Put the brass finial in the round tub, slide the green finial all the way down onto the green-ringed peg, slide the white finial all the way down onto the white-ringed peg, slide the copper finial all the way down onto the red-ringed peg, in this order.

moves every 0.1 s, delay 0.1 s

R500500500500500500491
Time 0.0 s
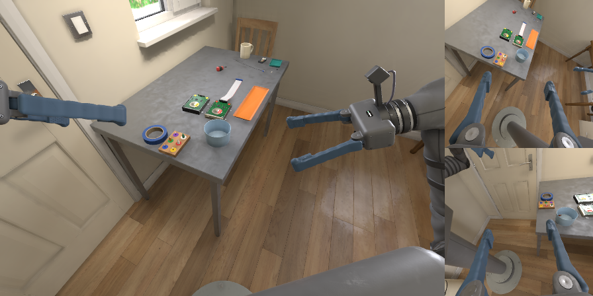C548 R537579325414548513517503598124e623612272 L441555317533567567595478476124e355562258

R496502503500501499500
R491505507499501498482
R480511516499503496500
R468517525498505495491
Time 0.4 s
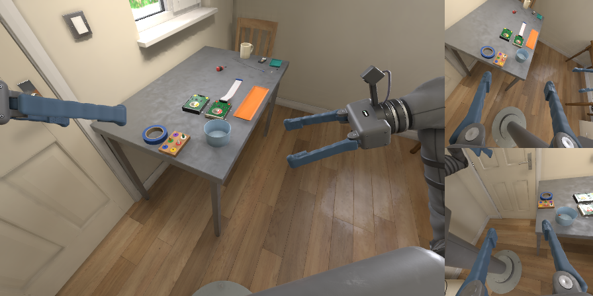C548 R534581327415550514518504598106e623611274 L441555317533567567595478476124e355562258

R457523533497506493500e492489539
R451526538496507491491e485488548
R448528540496508491500e477489554
R447529541497509490491e469492555
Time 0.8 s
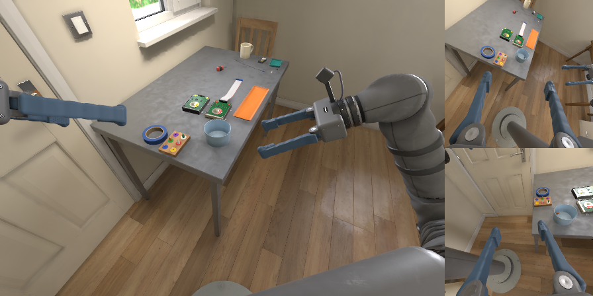C548 R520588338420558517525506597089e620607288 L441555317532567567595478477124e355562259

R446529541497509491500
R445528542497509490491
R445528542497509490500
R445528542497509490491
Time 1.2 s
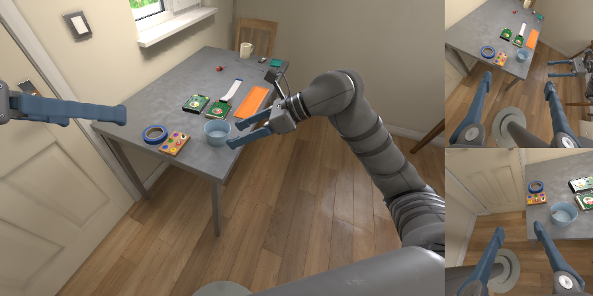C548 R503598351429567521534507594071e607605306 L441555317532567567595478477124e355562259

R446529541497509490500e444497542
R446529541497509491492e442495539
R445529541497508490500e447485538
R445528541497508490491e449476538
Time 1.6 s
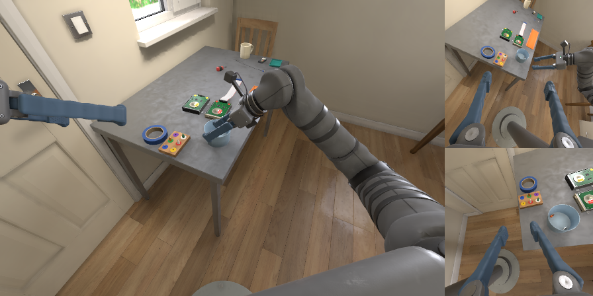C548 R485607364439575524543507590054e589603319 L441555317532567567595478477124e355562259

R445528541497508490500e451468537
R446528541497509490491e449463535
R446528542497509490500e445463531
R447528542498509491491e439463526
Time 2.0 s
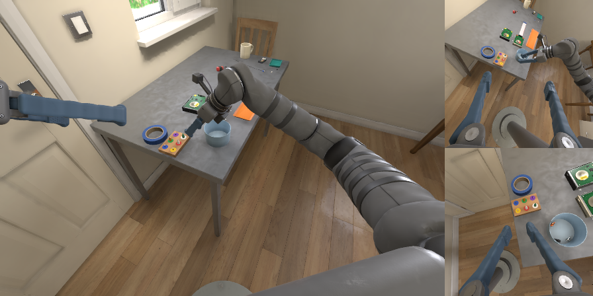C548 R468616377450583525551506586035e573592331 L441555317532567567595478477124e355562259

R446528542497509491500e433464521
R447528541497509491497e425466514
R448528541498508491500
R450528539498508491500
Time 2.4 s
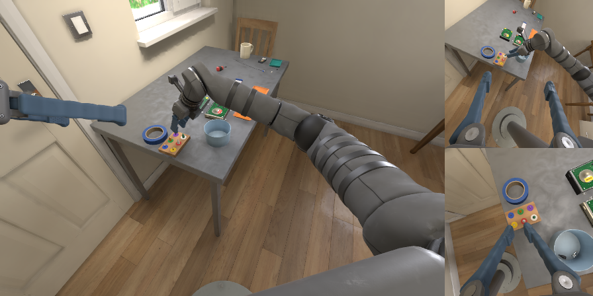C548 R451625391461589525559503580023e550581336 L441555317532567567595478477124e355562259

R458528532499507492500
R468528523499505494500
R481526513
R490521507e478498493
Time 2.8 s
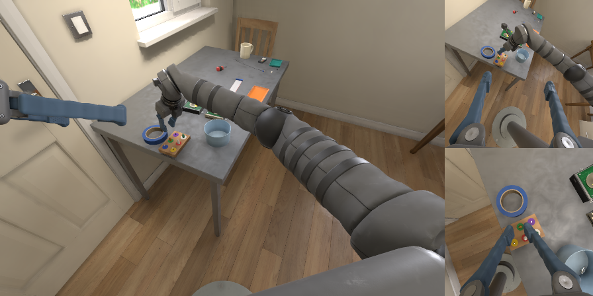C548 R440634399469592525564501577023e527577333 L441555317532567567595478477124e355562259

R496515503
hold
R499503500
hold
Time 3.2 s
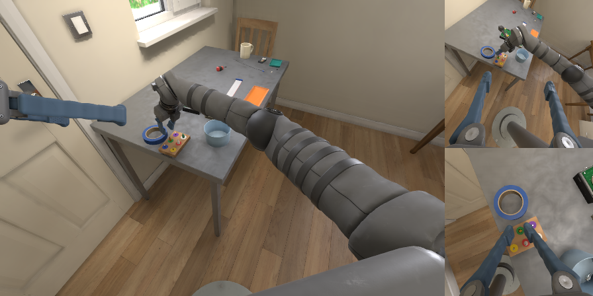C548 R439638400470592526564500576023e525577332 L441555317533567567595478476124e355562258

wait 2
R500502500
R500505500
R500511500500501500500
R500515500
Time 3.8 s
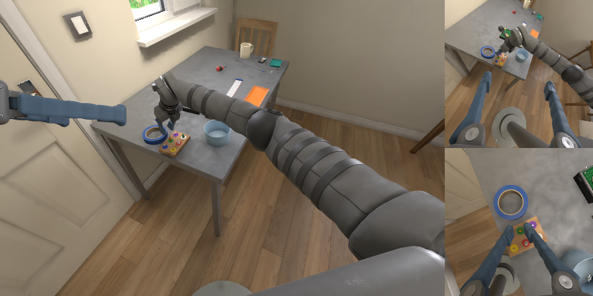C548 R439639400470592526565500576023e525577332 L441555317533567567595478476124e355562258

R500520500
R500521500
R500521500
R500520500
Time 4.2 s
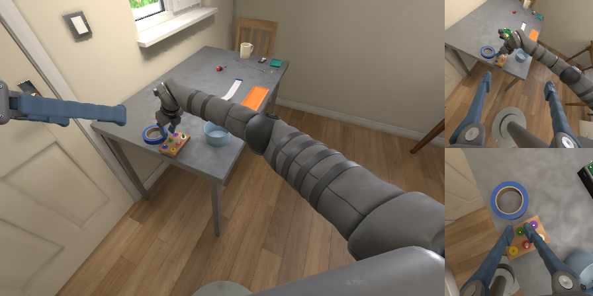C548 R439645400470592526565500576023e523580331 L441555317533567567595478476124e355562258

R500517500
R500513500
R500508500
R500505500
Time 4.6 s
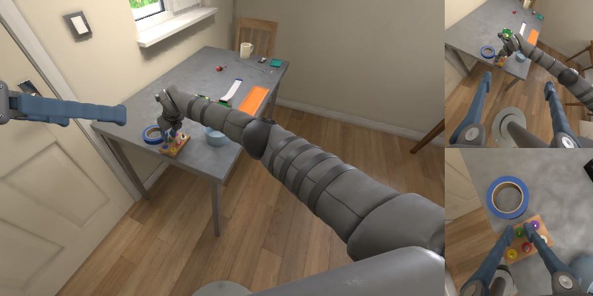C548 R439650400470592526565500576023e522582330 L441555317533567567595478476124e355562258

R500503500
hold
hold
R500500500500500500477
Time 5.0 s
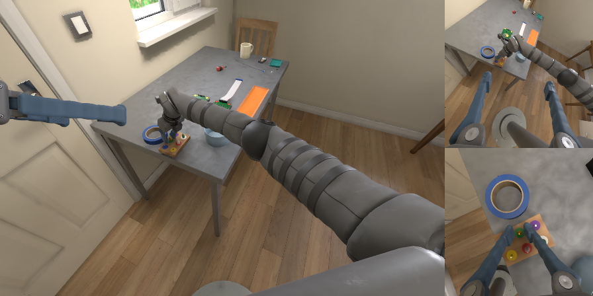C548 R439651400470592526565500576023e522582329 L441555317533567567595478476124e355562258

hold
hold
hold
hold
hold
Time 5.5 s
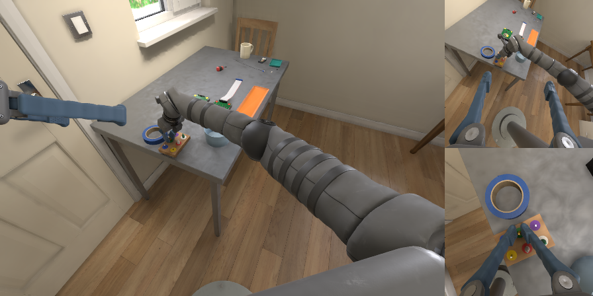C548 R439651400470592526565500576009e522582329 L441555317533567567595478476124e355562258

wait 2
R500498500
R500495500
R500490500
R501484500
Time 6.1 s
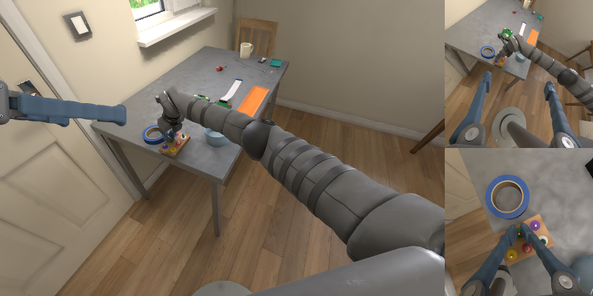C548 R439650400470592526565500576009e522582330 L441555317533567567595478476124e355562258

R503477499
R509472498
R522472494
R537475490
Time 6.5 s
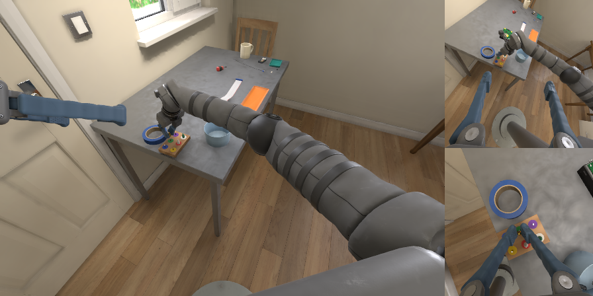C548 R441642399470591527565499576009e528579333 L441555317533567567595477476124e355562258

R552480486499500500500
R561484483
R567487481e577504505
R568490481
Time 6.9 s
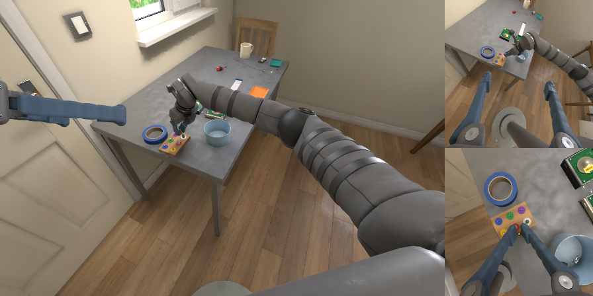C548 R458636395470591527565499576009e552580337 L441555317533567567594477476124e355562258

R565494482
R559498483
R547500487
R534502490
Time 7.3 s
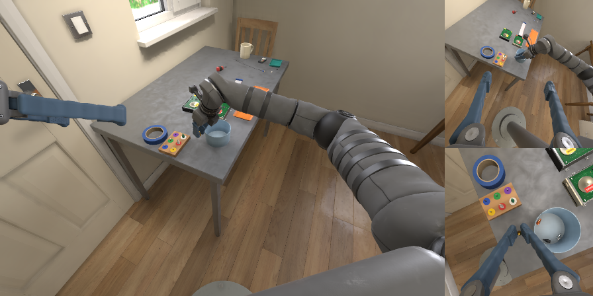C548 R478634389470591527565500576009e572581335 L441555317533567567594477476124e355562258

R520502494
hold
hold
hold
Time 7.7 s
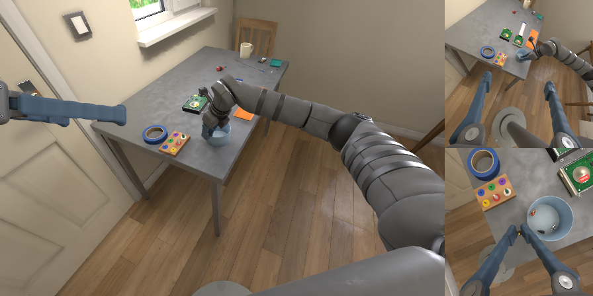C548 R483635388470592526565500576009e577581334 L441555317533567567595478476124e355562258

hold
R504501505499503499500
R508501511497507497500
R516502522493514494500
R523504530491520492500
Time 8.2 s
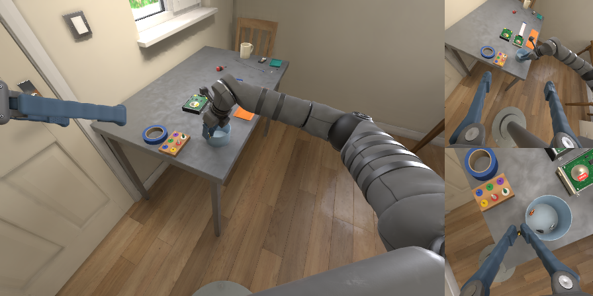C548 R484635390472593525568500573009e575580335 L441555317533567567595478476124e355562258

R527508534489523491500
R526513532490522491500
R519522524493517493500
R512531515496511495500
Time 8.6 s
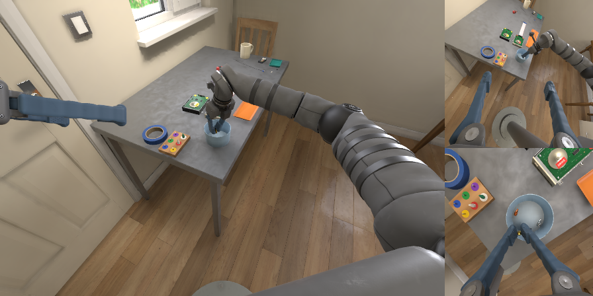C548 R492638400486597519584501555009e567576337 L441555317532567567595478477124e355562258

R506538508
R503540503
R501534501
R500526500
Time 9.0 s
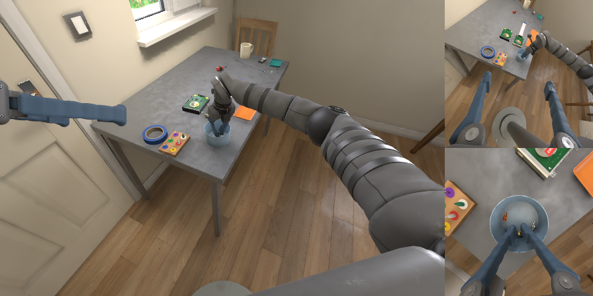C548 R494649403491598517587500549009e563581336 L441555317532567567595478476124e355562258

R500517500
R500510500
R500506500
hold
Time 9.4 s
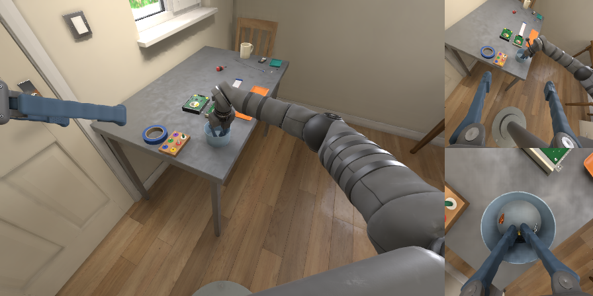C548 R494655403491598517587500549009e562583336 L441555317533567567595478476124e355562258

hold
hold
hold
hold
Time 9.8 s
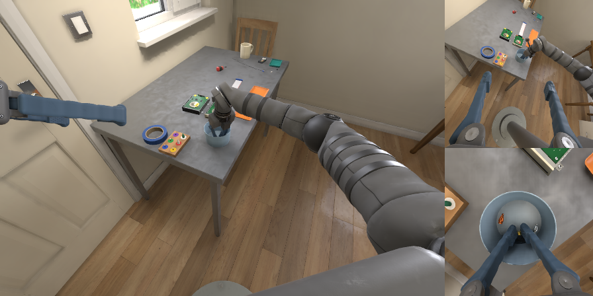C548 R494655403491598517587500549009e562583336 L441555317533567567595478476124e355562258

hold
hold
hold
R500501500500500500511
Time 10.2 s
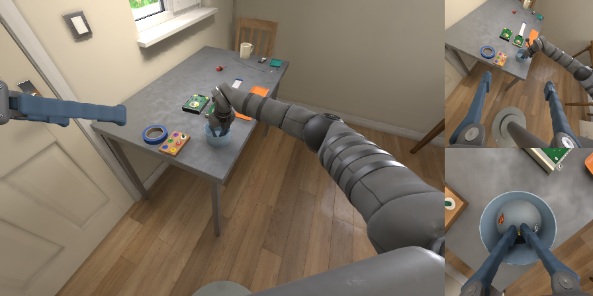C548 R494655403491598517587500549009e562583336 L441555317533567567595478476124e355562258

R500500500
hold
hold
hold
hold
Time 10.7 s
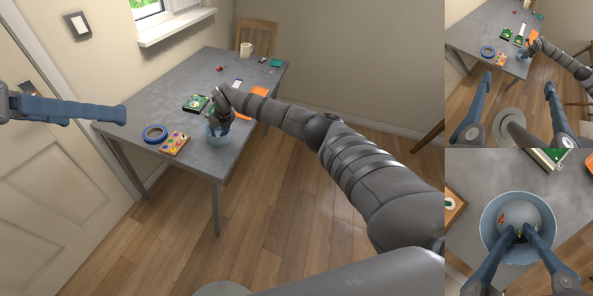C548 R494655403491598517587500549020e562583336 L441555317533567567595478476124e355562258

hold
hold
hold
hold
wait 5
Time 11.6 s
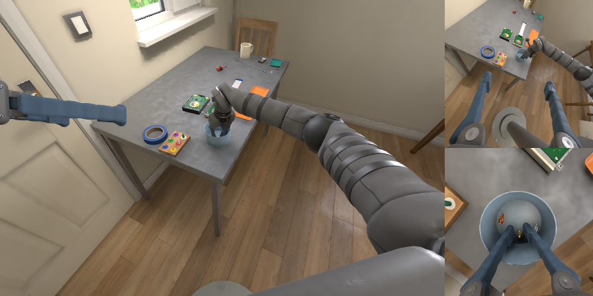C548 R494655403491598517587500549020e562583336 L441555317533567567595478476124e355562258

hold
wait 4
R500497500
R500492500
R500482500
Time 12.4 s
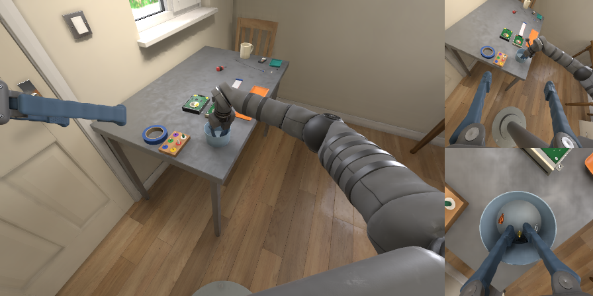C548 R494655403491598517587500549020e562583336 L441555317533567567595478476124e355562258

R500472500
R499461500e506483504
R498454500500499501500
R491455500501495503500
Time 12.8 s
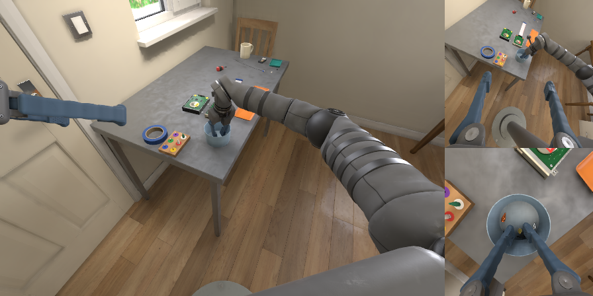C548 R494646403490598518587500549020e564578337 L441555317533567567595478476124e355562258

R482463501503489505503
R467475501505480508500
R455486502507472511500
R447494502509467513500
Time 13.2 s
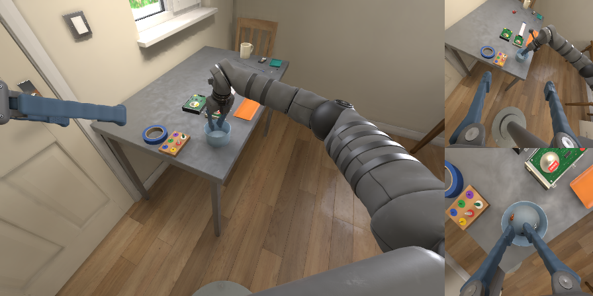C548 R488634403482596519579503561023e564575338 L441555317533567567595478476124e355562258

R443499502510464515500
R441503502510463516500
R441506502510463516500
R444510502510465515500
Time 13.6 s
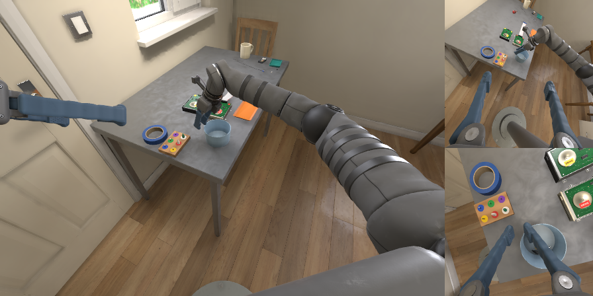C548 R472634404463591518554505584023e559578337 L441555317532567567595478476124e355562258

R449514501510468514500
R461519501508476511500
R474522500506484508500
R486521500503491505500
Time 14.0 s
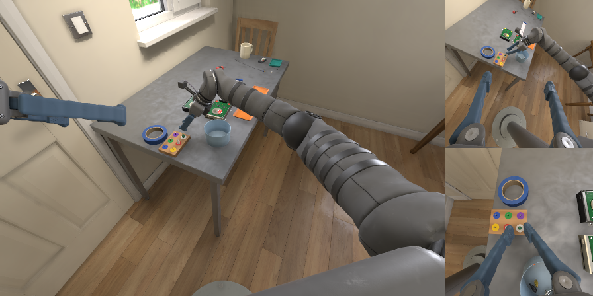C548 R454638404444582509517501599023e545583335 L441555317532567567595478477124e355562258

R494516500
hold
R499505500
hold
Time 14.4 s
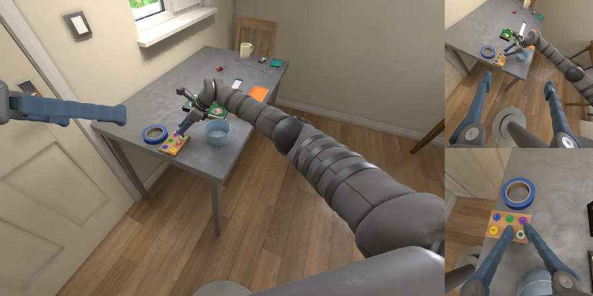C548 R452643404441580507511500599023e542584334 L441555317533567567595478476124e355562258

hold
hold
R500503500
R500506500
R500511501
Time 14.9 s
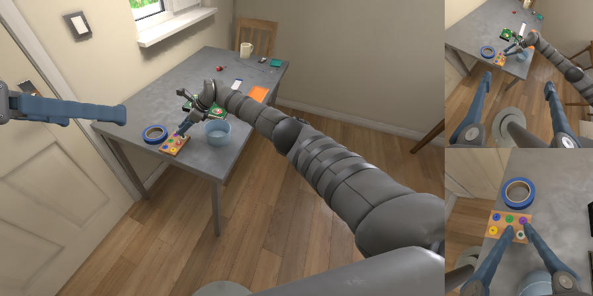C548 R452644404441580507512500599023e542585334 L441555317533567567595478476124e355562258

R500515501
R500516501
R500514500
R499510500
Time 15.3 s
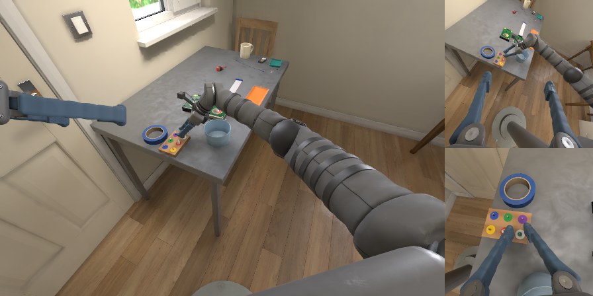C548 R452648405441580507511500599023e540586333 L441555317533567567595478476124e355562258

hold
R500503500
hold
R501501500500501499477
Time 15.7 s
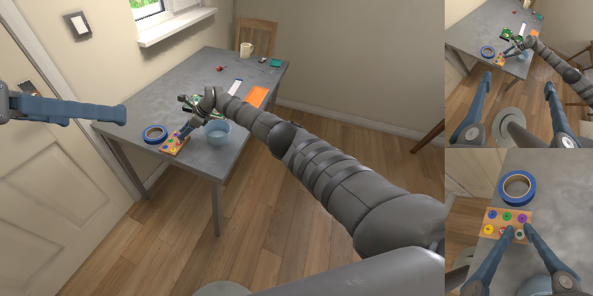C548 R452650404441580507511500599023e539587333 L441555317533567567595478476124e355562258

hold
hold
R500500500500500500500
hold
